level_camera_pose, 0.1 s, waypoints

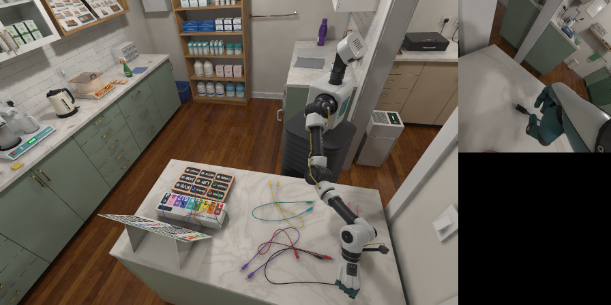R 368 993 270, 0 100 1, -25 1 -97, 6, tips 18 32 107, 18 62 108, 6 43 74, -10 40 66, -22 40 59. Base. Camera 1898, -6 68 73, 100 9 0
R592748317500600501475501403006t500500500i500500500m500500500r500500500l500500500 B500500500

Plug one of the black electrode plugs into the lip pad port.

R593753317500600500477500403006i499500500m499500500r500500499
